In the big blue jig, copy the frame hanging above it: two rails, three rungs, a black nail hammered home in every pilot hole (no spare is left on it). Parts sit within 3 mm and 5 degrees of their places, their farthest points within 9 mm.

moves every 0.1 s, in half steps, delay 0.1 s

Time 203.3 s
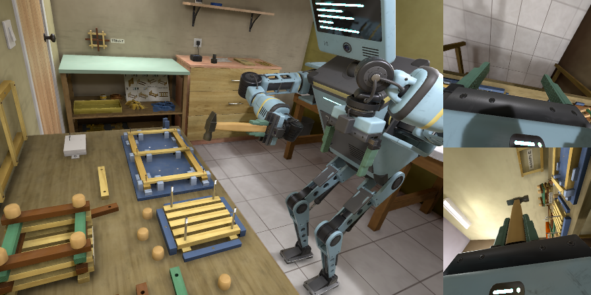C527 R528597457418496443497600497026e537580553 L580579399500600500541500409110e651547380

R516348516470502544500e493448500
R505452504496500505500e497480502
R486660488529500457500e509556499
R493554497507500490500e503522498
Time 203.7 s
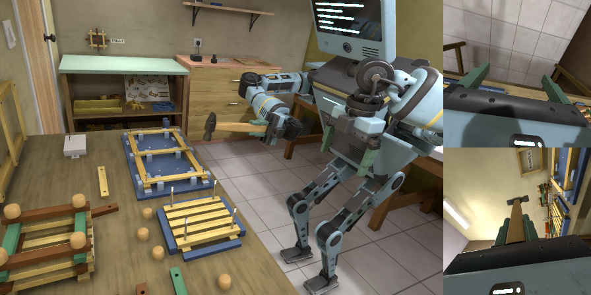C527 R528597457418497443497600498026e537580553 L580579399500600500541500409110e651547380

R518348514470500544500e495446496
R505454504496500505500e497480502
R486662488529500457500e509558499
R493556497506500488500e503524498
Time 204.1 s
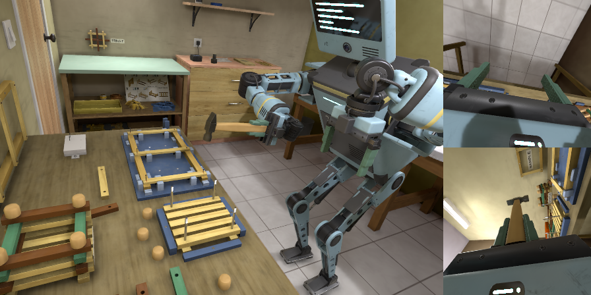C527 R528597457418497443498600498026e537580553 L580579399500600500541500409110e651547380

R516348516471500543500e494446499
R505452504496500505500e497480502
R486662488529500457500e511560495
R495556496507500490500e503524498
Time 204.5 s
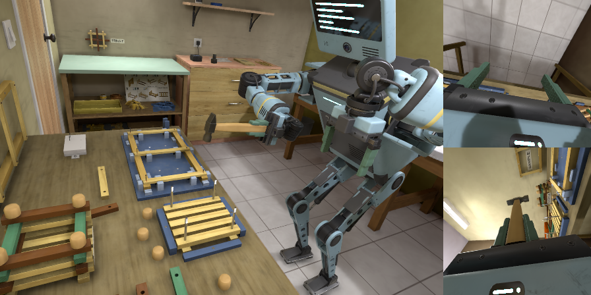C527 R528598457418497443498600498026e537580553 L580579399500600500541500409110e651547380

R516350516471500543500e494446499
R504456502496500505500e497480500
R486660488527500459500e509556496
R493554497507500490500e505522494
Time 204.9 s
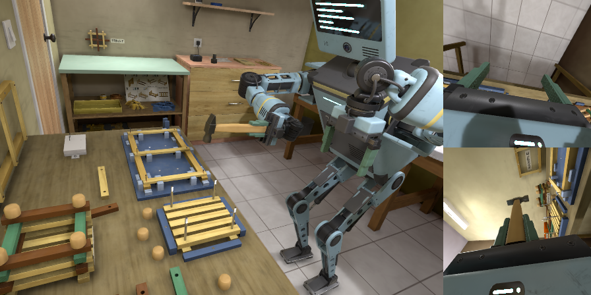C527 R528598457418498443498600498026e537580553 L580579399500600500541500409110e651547380

R516348516471502543500e494448499
R505456504495500506500e499482498
R486664488527498459500e509558499
R493556497506500488500e503524498
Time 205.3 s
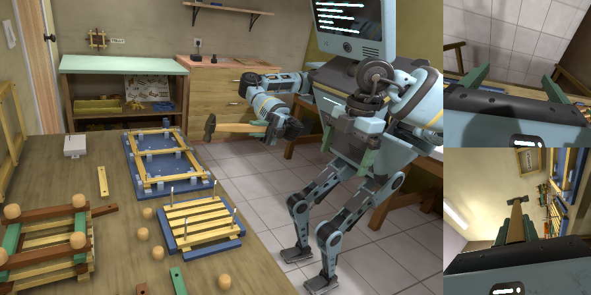C527 R528598457418497443498600498026e537580553 L580579399500600500541500409110e651547380

R516348516470502541500e495448496
R506454501496500505500e497480500
R485662486530498459500e509558499
R493554497507500490500e503522498
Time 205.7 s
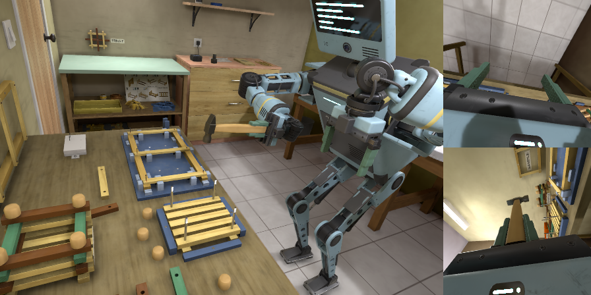C527 R528598457418497443498600498026e537580553 L580579399500600500541500409110e651547380

R517350517469502542500e497450495
R507454503495500506500e499480498
R486662488530498459500e509556499
R492556499507500490500e503522498
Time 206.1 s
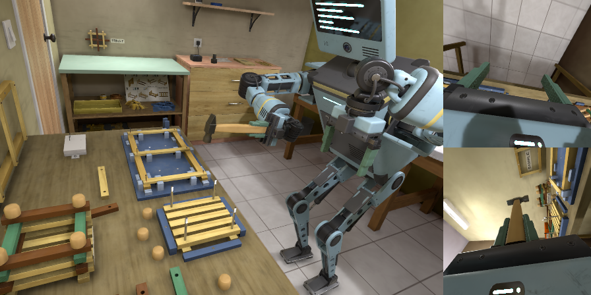C527 R528598457418497443498600498026e537580553 L580579399500600500541500409110e651547380

R516350516470502541500e495448496
R506454501495500503500e499482498
R485664486529498457500e509558499
R492556499507500490500e503522498
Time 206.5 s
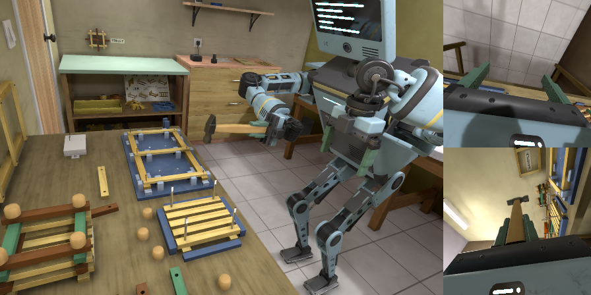C527 R528599457418497443498600498026e537580552 L580579399500600500541500409110e651547380

R518324519466502549500e495440496
R526302519467500546500e493426500
R517420510e499470498
R501494502498500504500
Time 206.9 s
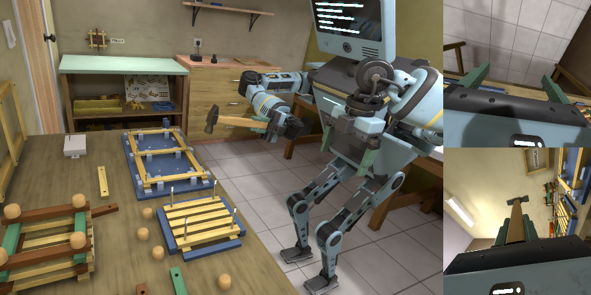C527 R531578459421474445479596484026e536570553 L580579399500600500541500409110e651547380

hold
hold
hold
R500498500
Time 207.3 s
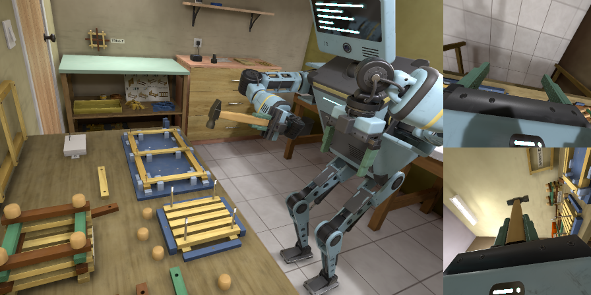C527 R531578459420474445479596484026e536570553 L580579399500600500541500409110e651547380

hold
hold
hold
R477652482526500461500e508560494
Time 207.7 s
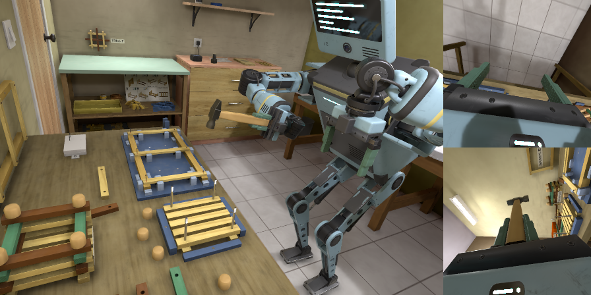C527 R531578459420474445479597484026e536570553 L580579399500600500541500409110e651547380

R465758471544500434500e514596492
R490576493511500485500e507532493
R519352516475502540500e495448496
R507454503497500502500e497478500
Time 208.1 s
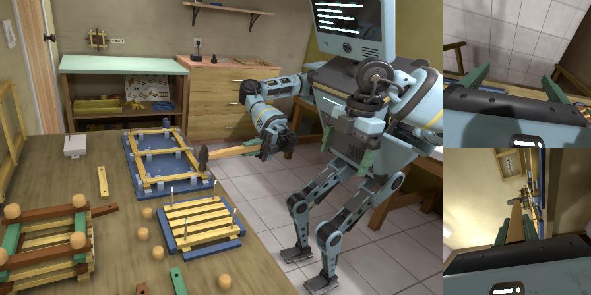C527 R528591457418487445489599492026e536575552 L579579399500600500541500409110e651547380

R485660486527498456500e509554499
R493552497507500490500e503522498
R517354517475502540500e495448496
R507454503497500502500e497478500
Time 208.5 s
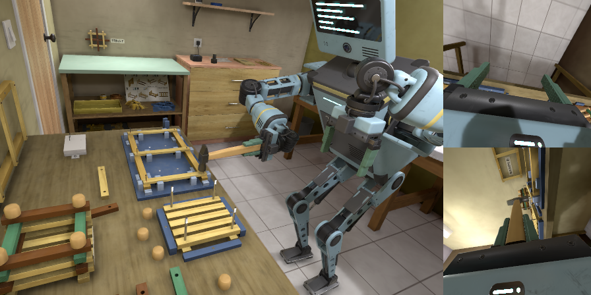C527 R528591457418487445490599492026e536576552 L579579399500600500541500409110e651547380

R486658488527498459500e509552499
R493552497506500491500e503522498
R517354517475502540500e494450499
R507454503497500502500e497480502
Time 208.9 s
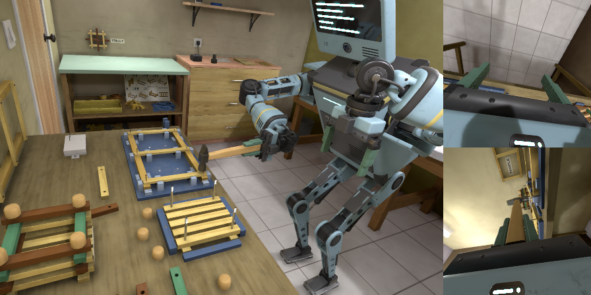C527 R528591457418487445489599492026e536575552 L579579399500600500541500409110e651547380

R488662487529498457500e509554499
R493556497507500490500e503522498
R516354516474502539500e493448500
R504454502497500502500e497478500
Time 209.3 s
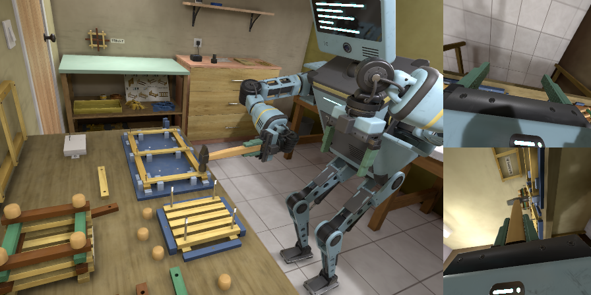C527 R528591457418487445490599492026e536575552 L579579399500600500541500409110e651547380

R486660488527498459500e511556495
R493554497507500490500e503522498
R517354517475502540500e493446500
R505454504497500502500e497478502
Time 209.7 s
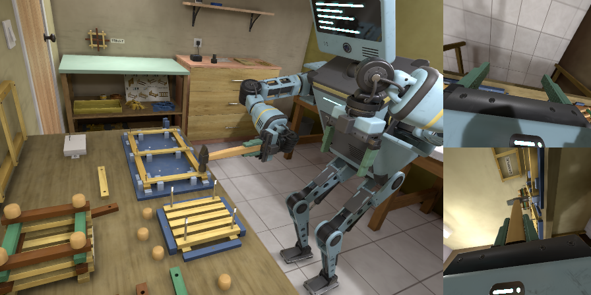C527 R528591457418487445490599492026e536575552 L579579399500600500541500409110e651547380

R486662488527498459500e510558497
R493556497507500490500e503524498
R516354516475502540500e495450496
R504454502497500502500e497478500
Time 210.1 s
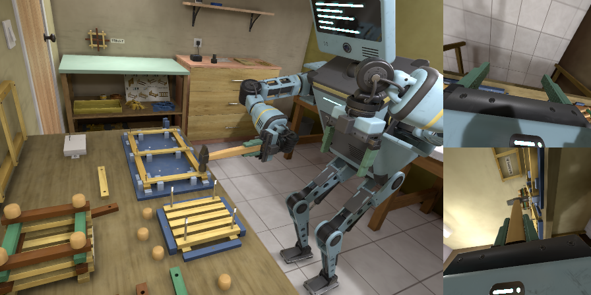C527 R528591457418487445490599492026e536575552 L579579399500600500541500409110e651547380

R486662488529498457500e510556497
R493554497507500490500e503522498
R516354516472502540500e495448496
R504456502497500502500e499482498
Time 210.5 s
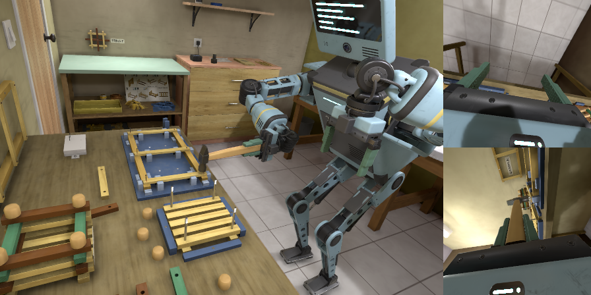C527 R528591457418487445490599492026e536575552 L579579399500600500541500409110e651547380

R488662487529498457500e511556495
R493556497507500490500e503522498
R518328519469502547500e493436497
R524302520470500544500e493426500
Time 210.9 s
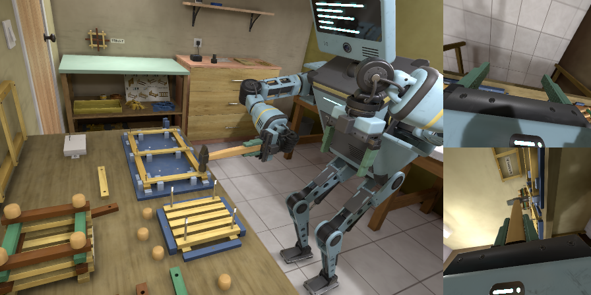C527 R528590457418485445488599491026e536574552 L579579399500600500541500409110e651547380

R518418512485500523500e499472498
R501494502496500505500e500500497
R496500498e502504496
Re500500500
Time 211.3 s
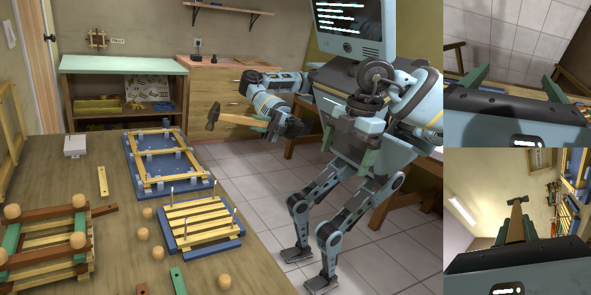C527 R530580458420475446480597485026e536571552 L580579399500600500541500409110e651547380

hold
hold
hold
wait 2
B504500500
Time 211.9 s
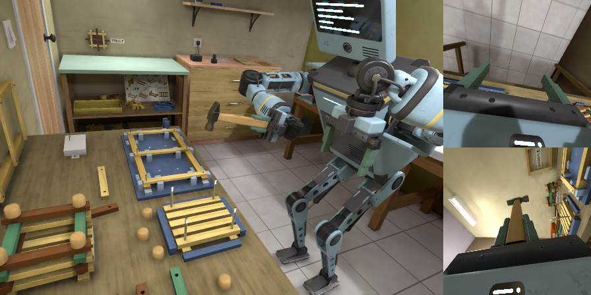C527 R530580459420474446479597485026e536571552 L580579399500600500541500409110e651547380

B516499499
B533497499
B546496499
B552496498
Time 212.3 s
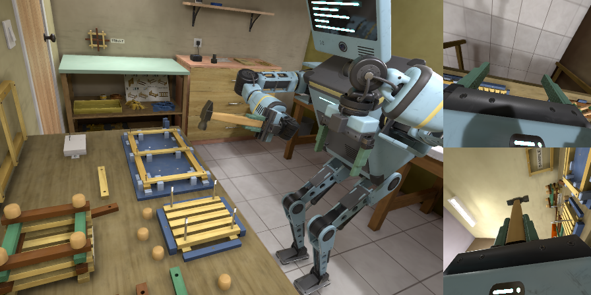C527 R519579455420474446479597485026e525571548 L568579395500600500541500409110e639547376

R497500500498500504500 B550497498
R503496500496500505500 B542498499
R506494501495500506500 B528498499
hold
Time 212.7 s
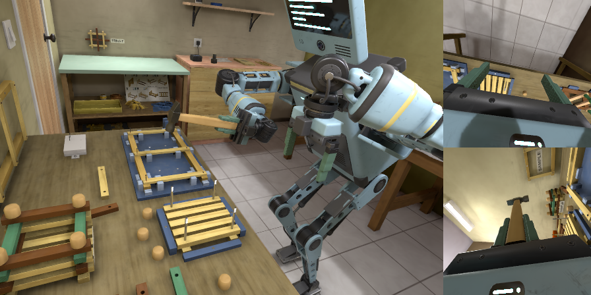C527 R500580449420473447478596484026e508571542 L550580389501600500541500409110e621547370

hold
hold
R503496500
hold
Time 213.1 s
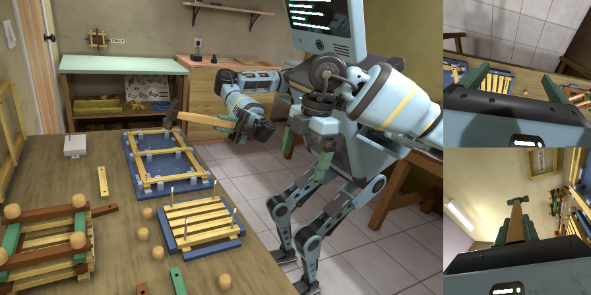C527 R502579449420472447477596483026e508571542 L551579389500600500541500409110e621547370

hold
R501496502498500504500
hold
hold
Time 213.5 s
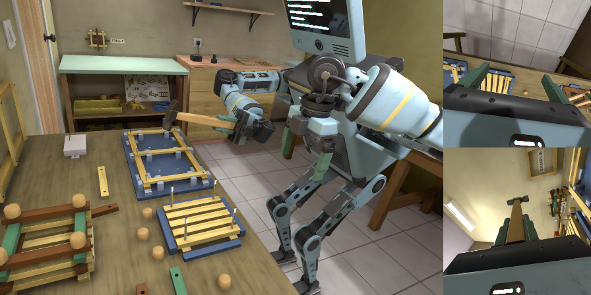C527 R501580449420472447477596483026e508571542 L550579389500600500541500409110e621547370

R497498500
R487494492
R472486485498498501500
R455478475498496501500
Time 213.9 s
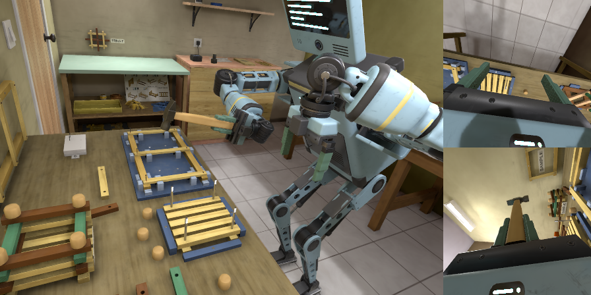C527 R498579448420472446478596483026e508571543 L550579389500600500541500409110e621547370

R446476470498496501500e498480504
R454480474498496501500
R469484481
R484492492
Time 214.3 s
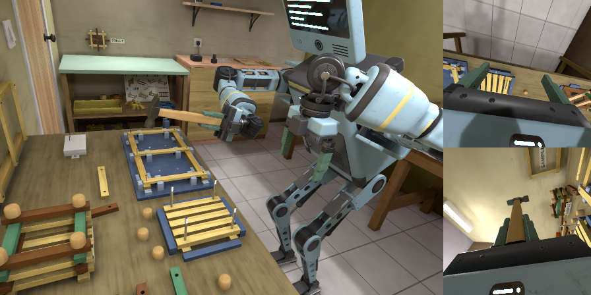C527 R488575442422473444479596483026e507568543 L550579389500600500541500409110e621547370

R496496498
R500498500
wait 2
R489648488528498463500e504542495
R486748483547498435500e507568490
